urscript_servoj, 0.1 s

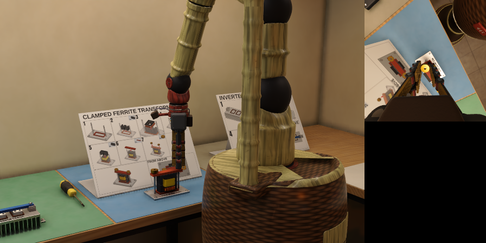R joints 13 1 44 112 0 23 127, 413 -87 906, 0 0 -100, -64 77 0, 23. Torso joints 266. Base. Camera -587 1155 1420, 60 -76 -23, -78 -62 0
servoj([0.2272, 0.0134, 0.7701, 1.9588, 0.0043, 0.3959, 2.2186])
rq_move(210)
set_torso([0.266])
set_base([0.000, 0.000, 0.0000])

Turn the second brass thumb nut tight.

servoj([0.2252, 0.0156, 0.7688, 1.9589, 0.0002, 0.3962, 2.7427])
rq_move(219)
